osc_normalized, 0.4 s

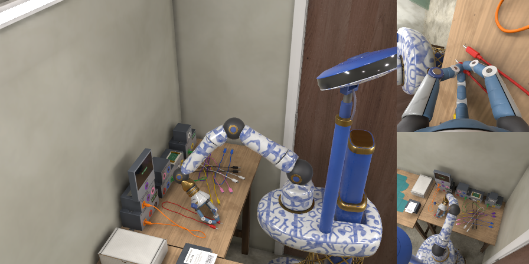R 408 129 854, -68 32 -66, 60 -28 -75, 2, tips 0 -6 145, 11 2 146, -11 2 146. Base. Camera 140 1453 2189, 20 -82 -54, -98 -21 -4

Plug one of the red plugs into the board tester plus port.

[0.014, -0.006, 0.116, 0.000, 0.000, 0.000, 0.92, 0.000, -0.015, 0.011, 0.000, 0.000, 0.000, 0.000, 0.000, 0.000, 0.000, 0.000, 0.000]
